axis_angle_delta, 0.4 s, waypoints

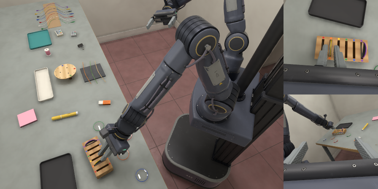R 444 -60 1077, -2 100 -7, 94 -1 -33, 110. L 401 575 886, 35 53 -77, 84 -55 0, 14. Camera 154 777 1609, 26 -58 -78, -90 -43 2

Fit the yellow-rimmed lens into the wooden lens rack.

right position: 0.0 0.0 0.0; rotation: 0.49 -0.87 -0.01 0.1
left position: 0.1 -0.1 -3.1
